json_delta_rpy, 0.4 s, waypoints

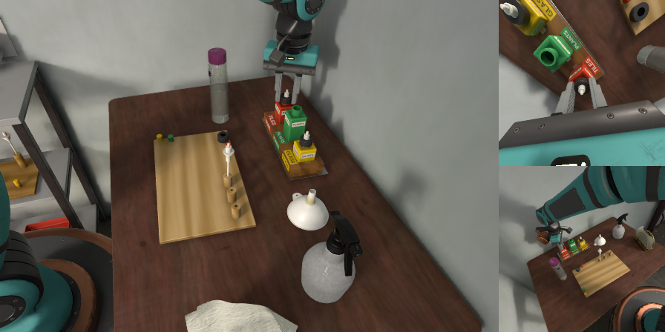R 723 64 94, 0 0 -100, -72 70 0, 27. Camera 291 -460 522, 39 60 -70, 85 -52 2

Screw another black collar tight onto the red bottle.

{"arm": {"position": {"x": -0.3, "y": 0.1, "z": -0.4}, "rotation": {"roll": 0.0, "pitch": 0.1, "yaw": -59.0}, "grip": 0.24}}
